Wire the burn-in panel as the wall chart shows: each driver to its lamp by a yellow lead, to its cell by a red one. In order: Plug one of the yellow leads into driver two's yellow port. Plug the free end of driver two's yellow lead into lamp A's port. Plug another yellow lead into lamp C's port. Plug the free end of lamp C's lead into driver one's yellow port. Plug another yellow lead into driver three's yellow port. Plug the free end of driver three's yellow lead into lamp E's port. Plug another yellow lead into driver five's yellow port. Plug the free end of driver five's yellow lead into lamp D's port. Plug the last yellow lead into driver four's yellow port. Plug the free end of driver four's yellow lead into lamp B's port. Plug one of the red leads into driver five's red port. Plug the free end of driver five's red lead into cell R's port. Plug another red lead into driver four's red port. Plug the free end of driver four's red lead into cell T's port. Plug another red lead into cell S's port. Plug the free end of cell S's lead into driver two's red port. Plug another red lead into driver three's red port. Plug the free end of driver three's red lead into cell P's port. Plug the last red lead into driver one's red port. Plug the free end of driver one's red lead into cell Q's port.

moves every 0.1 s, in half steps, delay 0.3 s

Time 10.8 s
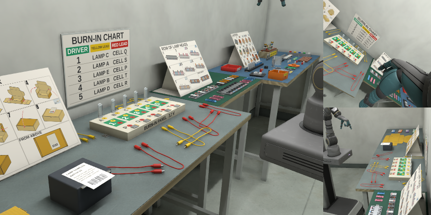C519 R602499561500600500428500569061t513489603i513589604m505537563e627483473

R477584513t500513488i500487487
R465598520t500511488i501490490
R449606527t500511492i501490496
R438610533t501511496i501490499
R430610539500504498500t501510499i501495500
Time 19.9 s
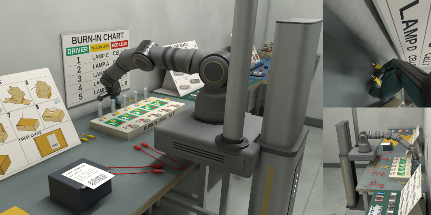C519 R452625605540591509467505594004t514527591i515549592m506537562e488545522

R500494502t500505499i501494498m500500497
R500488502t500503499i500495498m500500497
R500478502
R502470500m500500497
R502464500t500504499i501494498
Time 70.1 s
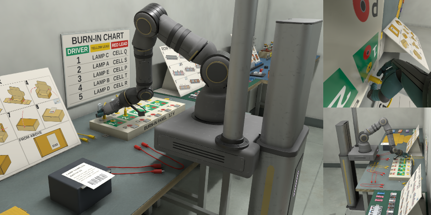C519 R441613552446559560426501433013t514521590i515557591m505537560e491514506

R534438462
R526422469498500498500
R513414477494498494500
R501424484487498489500
R491444486479496481500
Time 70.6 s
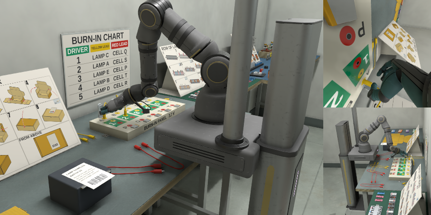C519 R447607547446559560426501433013t514522590i515557591m505537562e496507503

R485466485473494475500
R481482485468492470500
R481492483468492468500
R481496483468494466500
R479496483468494466500
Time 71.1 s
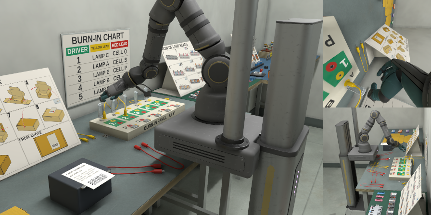C519 R447593542451570552428501431013t514522590i515557591m505537562e510494499

R479496481468494466500
R479498481468492464500e460526498
R481498481468492464500e456532498
R481498481468494464500
R479500481470494463500
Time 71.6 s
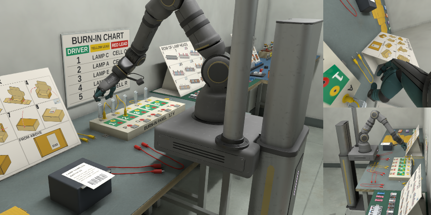C519 R443592537468590531432501427013t514522590i515557591m505537562e509494499

R479500481470494461500
R479500481472492461500
R479504481472492461500
R479516479472492463500
R479534481472492463500
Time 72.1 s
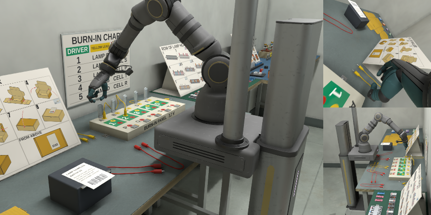C519 R440592532494599509436503423013t514522590i515557591m505537562e500502500

R479556481472492463500
R481574485474492461500
R485584489476494463500
R490582492478494467500
R494572496485496477500
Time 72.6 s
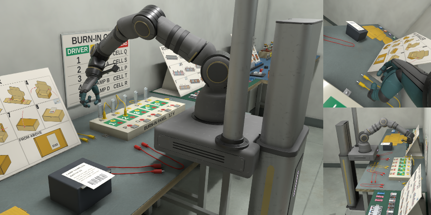C519 R436597527522597489442504418013t514522590i515557591m505537562e489518506

R498556498489496485500
R500538500
R500522500498500498500
hold
hold
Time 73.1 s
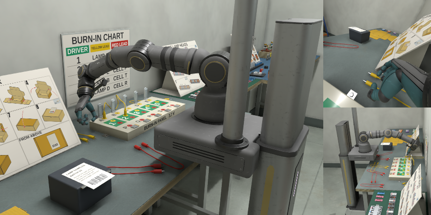C519 R434613525545587477447505415013t514522590i515557591m505537562e485546516

hold
hold
R500498500502500504500
R502496500504500508500
R502492498511498517500
R504490498515498523500
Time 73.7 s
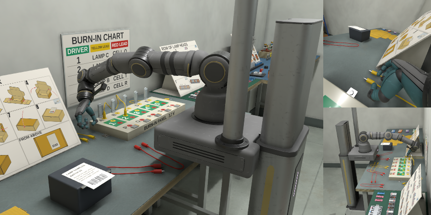C519 R434616525546586477447505415013t514522590i515557591m505537562e485550517

R506488494517496529500
R506490494520496531500
R506494494520496533500
R506498494522498533500
R508500496520498531500
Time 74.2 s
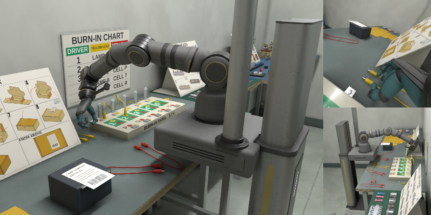C519 R434615524535592484447505415013t514522590i515557591m505537562e484537511

R506502496519498529500
R506502496515496523500
R504502496511498517500
hold
R500500498502500504500
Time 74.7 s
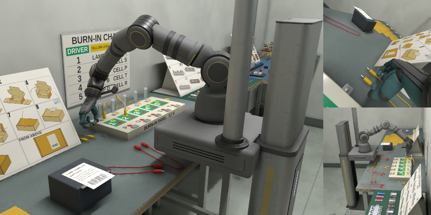C519 R435615523512599498448505415013t514522590i515557591m505537562e486523504

hold
hold
hold
R500500502498500496500
R500498504494500490500
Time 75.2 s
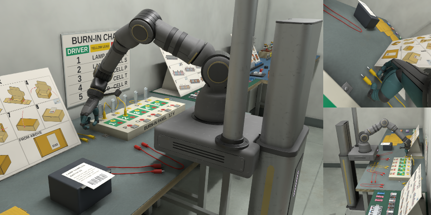C519 R435615523504600503448505415013t514522590i515557591m505537562e488519502

R498496506489500481500
R496494506483502473500
R494496506480502467500
R494498508478504463500
R496502510478502463500
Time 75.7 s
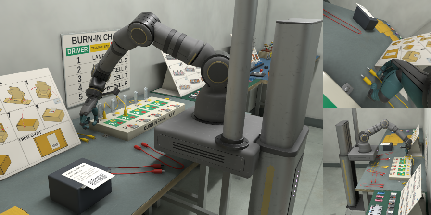C519 R435615523511599499449505414013t514522590i515557591m505537562e487521503

R496504510478502465500
R498506508483502473500
R500506506487502481500
hold
R500502502
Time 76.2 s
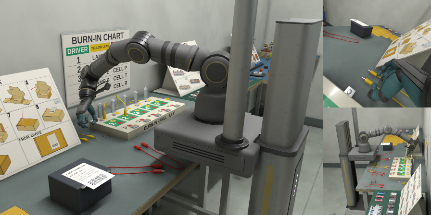C519 R434615524536592484448505414013t514522590i515557591m505537562e484537510

hold
R500500502500500500500
hold
hold
hold
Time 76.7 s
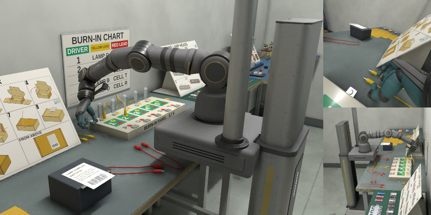C519 R434616524542589480448505415013t514522590i515557591m505537562e484545515

R504506498
R508514494
R510524492500502502500
R510528492
R508530496
R506530498
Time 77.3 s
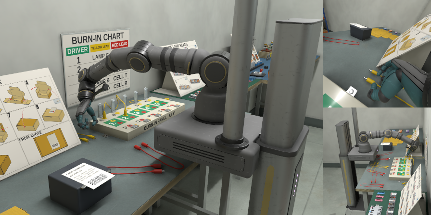C519 R435617524542589480448505415013t514522590i515557591m505537562e484545514

R504528500
R502524500
R500516500
R500512500
hold
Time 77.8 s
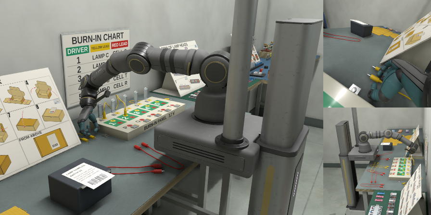C519 R436623523541589480447505415013t514522590i515557591m505537562e484546514

hold
hold
Rt501505500i500496500
R500498500
Ri500496500
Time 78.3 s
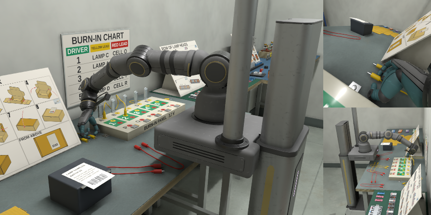C519 R436626523541589480447505415012t514522590i515557591m505537562e484549514

Ri500496501
R502498502t500501500i500496500
Rt500501500i501495500
Rt500502500i501495500
Ri500497500
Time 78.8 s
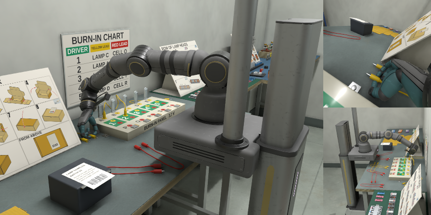C519 R436626523541589480447505415005t515527590i515552592m505537562e484548514

Rt501505497i501494496m500500499
R500498500t501513492i502488491m500500497
R500494500t502518488i504483487
R500488500t502517490i503484489m500500497
R500480500t503518489i503482488m500500497
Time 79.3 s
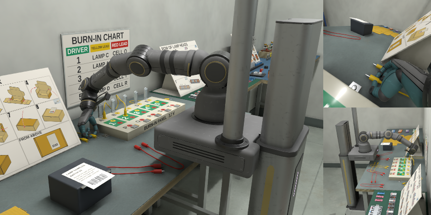C519 R436625523541589480447505415002t515528590i515548591m505537562e484548514

R500470500i503482488
R502462500m500500497
R502458502
R502462502
R500468502i504482487m500500498
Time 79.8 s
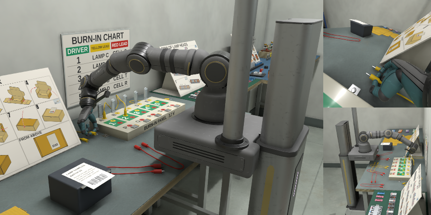C519 R436622523541589480447505415000t515529590i516547591m505537557e484546513

R500476502
R502484500
R502490500m500501498
hold
R500498502
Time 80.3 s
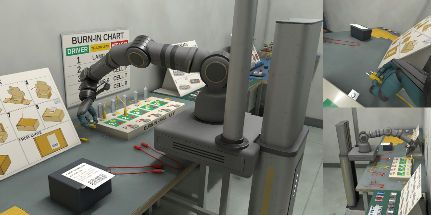C519 R436615523541589480447505415000t515530590i515548591m505537554e484540512

hold
hold
R508482506t502517490i504483488
R519466511t502515491i504484489
R537444526504500506500t501514492i503485490
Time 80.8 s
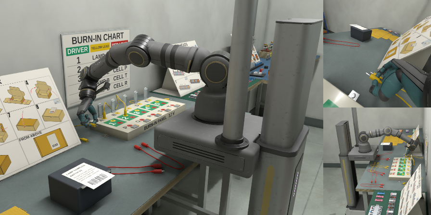C519 R436614523541589480447505415001t515530590i515548591m505538553e484540512

R552436540507500512500t501513493i503486491
R565432551513500521500
R569438559517500529500t502512494i503487492
R571444565522500537500
R573450568524500541500
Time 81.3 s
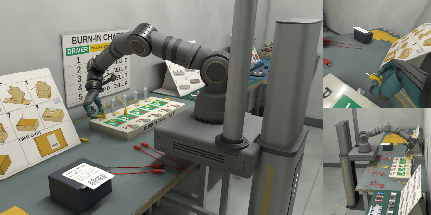C519 R442605528537591482447505415001t515529590i516548591m505538553e485530510

R574458574524500541500
R572464581526500541500
R564472587526500541500
R557476591526498541500
R543482594526498541500
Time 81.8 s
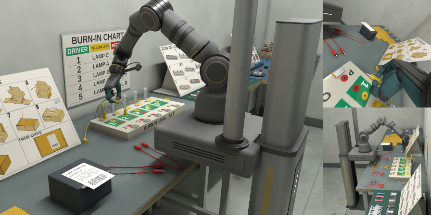C519 R457595542509600498445503416001t515529590i515547591m505538553e496509508

R531486597526498541500t501512494i502488493
R519492593526500543500
R512502588526500543500
R506514580526500543500i501488492
R502524572526500543500
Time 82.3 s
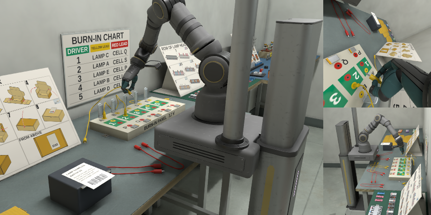C519 R466590563478596516445502416001t515529590i516547592m505538553e505503514

R493532566526500543500
R487536561528500541500
R481542553528500541500
R478548541526500539500
R483550529520500531500
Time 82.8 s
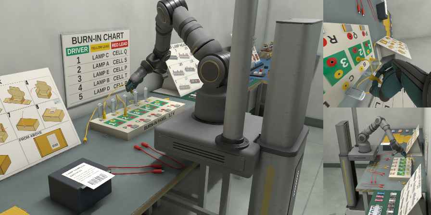C519 R465594579450580533445500416001t514529590i516547591m505538553e508507524

R489548517515500521500
R494540506509500512500
R498530500
R500516500500500502500
hold
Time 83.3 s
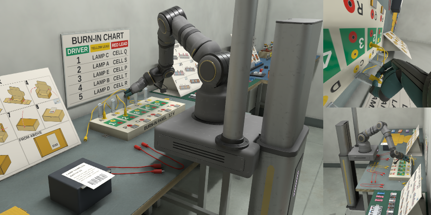C519 R461603587434560544445501416001t514529590i516547591m505538553e509516534

hold
R500500498
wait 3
R502502498498500502500
R502506498496500504500
R502510496
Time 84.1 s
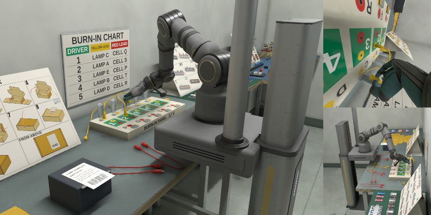C519 R461606587433559545445501416001t514529590i516547591m505538553e509519536

R502512498496500502500t503512494
R500514498
R500514500
R500514500
R500512500
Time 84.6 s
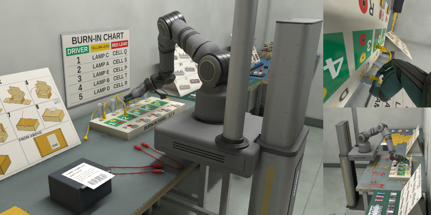C519 R461608587432559543445498416001t515529590i516547591m505538553e509521537

R502510500
R506510498
R508510496
R508510496
R506508498
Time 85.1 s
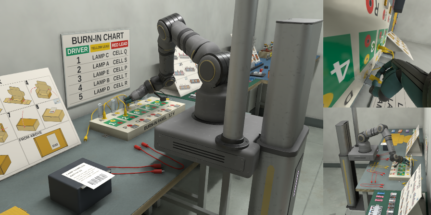C519 R461610586431558543445498416001t515529590i516547591m505538553e509522538

hold
hold
hold
hold
R504506500t504517490i503484489
